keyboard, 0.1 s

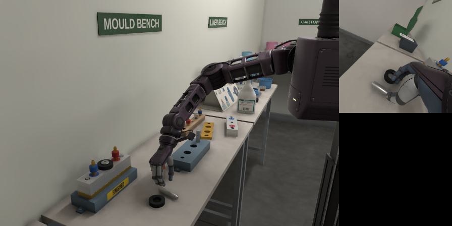R -9 507 809, 17 97 -17, -67 -1 -74, 28, tips 13 19 104, 20 59 105, 5 59 105, -8 34 56, -18 33 50. Base. Camera 559, 0 32 95, 100 0 0

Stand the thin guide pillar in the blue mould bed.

> f6
